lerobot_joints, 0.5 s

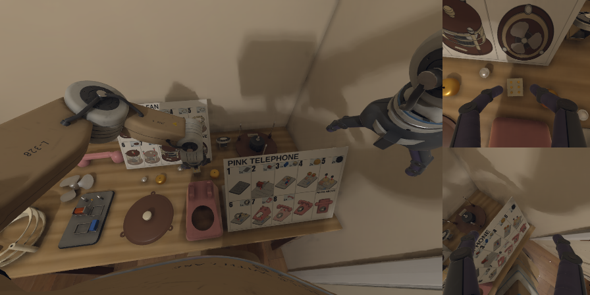R joints 155 18 -114 138 -77 28 -31, 323 -271 1220, 37 -37 -85, -71 -71 0, 126, tips 0 -74 146, 0 74 147. L joints 87 2 -127 77 -56 -19 -82, 474 154 868, 37 13 -92, 34 -94 0, 46, tips 0 32 146, 0 -31 146. Torso joints 596. Base. Camera 94 6 1461, 64 6 -77, 9 -100 0
{"right_j1.pos": 155.0, "right_j2.pos": 17.5, "right_j3.pos": -113.6, "right_j4.pos": 137.6, "right_j5.pos": -76.8, "right_j6.pos": 27.9, "right_j7.pos": -30.6, "right_grip.pos": 100, "right_thumb_x.pos": 0.0, "right_thumb_y.pos": -74.4, "right_thumb_z.pos": 146.1, "right_index_x.pos": 0.0, "right_index_y.pos": 73.8, "right_index_z.pos": 146.7, "left_j1.pos": 86.6, "left_j2.pos": 1.5, "left_j3.pos": -127.1, "left_j4.pos": 77.1, "left_j5.pos": -56.1, "left_j6.pos": -18.9, "left_j7.pos": -81.5, "left_grip.pos": 37, "left_thumb_x.pos": 0.0, "left_thumb_y.pos": 32.0, "left_thumb_z.pos": 146.2, "left_index_x.pos": 0.0, "left_index_y.pos": -31.1, "left_index_z.pos": 146.5, "t1.pos": 595.8, "forward.pos": 0.0, "left.pos": 0.0, "turn_left.pos": 0.0}

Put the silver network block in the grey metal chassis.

{"right_j1.pos": 154.7, "right_j2.pos": 17.4, "right_j3.pos": -113.7, "right_j4.pos": 137.8, "right_j5.pos": -76.7, "right_j6.pos": 27.6, "right_j7.pos": -30.2, "right_grip.pos": 100, "right_thumb_x.pos": 0.0, "right_thumb_y.pos": -74.4, "right_thumb_z.pos": 146.1, "right_index_x.pos": 0.0, "right_index_y.pos": 73.6, "right_index_z.pos": 146.8, "left_j1.pos": 79.5, "left_j2.pos": 1.7, "left_j3.pos": -125.5, "left_j4.pos": 70.0, "left_j5.pos": -53.8, "left_j6.pos": -22.3, "left_j7.pos": -87.4, "left_grip.pos": 22, "left_thumb_x.pos": 0.0, "left_thumb_y.pos": 20.0, "left_thumb_z.pos": 146.2, "left_index_x.pos": 0.0, "left_index_y.pos": -19.1, "left_index_z.pos": 146.5, "t1.pos": 597.7, "forward.pos": 0.0, "left.pos": 0.0, "turn_left.pos": 0.0}
